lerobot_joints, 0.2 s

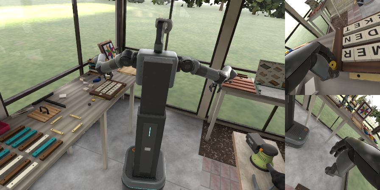R joints -2 73 5 65 108 -92 -100, 371 -617 937, -1 -2 -100, 28 96 -2, 44, tips 17 17 124, 26 77 125, 6 77 124, -13 40 67. L joints 20 54 -6 66 90 -89 -88, 513 479 894, -1 1 -100, -22 97 1, 32, tips 17 -23 124, 26 -71 125, 6 -71 125, -13 -40 67. Torso joints 746. Base. Camera -1212 63 1744, 86 1 -51, 6 -100 8
{"right_j1.pos": -2.1, "right_j2.pos": 72.7, "right_j3.pos": 5.1, "right_j4.pos": 64.8, "right_j5.pos": 108.5, "right_j6.pos": -92.1, "right_j7.pos": -100.4, "right_grip.pos": 46, "right_thumb_x.pos": 16.6, "right_thumb_y.pos": 16.5, "right_thumb_z.pos": 123.6, "right_index_x.pos": 26.3, "right_index_y.pos": 76.8, "right_index_z.pos": 124.9, "right_middle_x.pos": 5.6, "right_middle_y.pos": 76.8, "right_middle_z.pos": 124.1, "right_ring_x.pos": -13.1, "right_ring_y.pos": 40.3, "right_ring_z.pos": 66.6, "left_j1.pos": 20.3, "left_j2.pos": 54.0, "left_j3.pos": -5.7, "left_j4.pos": 65.5, "left_j5.pos": 89.5, "left_j6.pos": -89.1, "left_j7.pos": -87.6, "left_grip.pos": 33, "left_thumb_x.pos": 16.7, "left_thumb_y.pos": -22.7, "left_thumb_z.pos": 123.6, "left_index_x.pos": 25.7, "left_index_y.pos": -71.0, "left_index_z.pos": 124.8, "left_middle_x.pos": 5.6, "left_middle_y.pos": -71.4, "left_middle_z.pos": 125.0, "left_ring_x.pos": -13.1, "left_ring_y.pos": -40.1, "left_ring_z.pos": 66.6, "t1.pos": 746.2, "forward.pos": 0.0, "left.pos": 0.0, "turn_left.pos": 0.0}

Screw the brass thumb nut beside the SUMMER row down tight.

{"right_j1.pos": -2.0, "right_j2.pos": 72.7, "right_j3.pos": 5.0, "right_j4.pos": 64.7, "right_j5.pos": 108.4, "right_j6.pos": -92.2, "right_j7.pos": -100.5, "right_grip.pos": 45, "right_thumb_x.pos": 16.8, "right_thumb_y.pos": 16.0, "right_thumb_z.pos": 123.6, "right_index_x.pos": 26.4, "right_index_y.pos": 76.8, "right_index_z.pos": 124.9, "right_middle_x.pos": 5.6, "right_middle_y.pos": 76.5, "right_middle_z.pos": 124.0, "right_ring_x.pos": -13.3, "right_ring_y.pos": 40.3, "right_ring_z.pos": 65.9, "left_j1.pos": 6.6, "left_j2.pos": 54.3, "left_j3.pos": 1.2, "left_j4.pos": 81.2, "left_j5.pos": 84.9, "left_j6.pos": -73.0, "left_j7.pos": -61.1, "left_grip.pos": 33, "left_thumb_x.pos": 16.9, "left_thumb_y.pos": -22.9, "left_thumb_z.pos": 124.0, "left_index_x.pos": 25.5, "left_index_y.pos": -70.8, "left_index_z.pos": 124.8, "left_middle_x.pos": 5.6, "left_middle_y.pos": -71.3, "left_middle_z.pos": 125.0, "left_ring_x.pos": -13.3, "left_ring_y.pos": -40.2, "left_ring_z.pos": 66.0, "t1.pos": 746.2, "forward.pos": 0.0, "left.pos": 0.0, "turn_left.pos": 0.0}
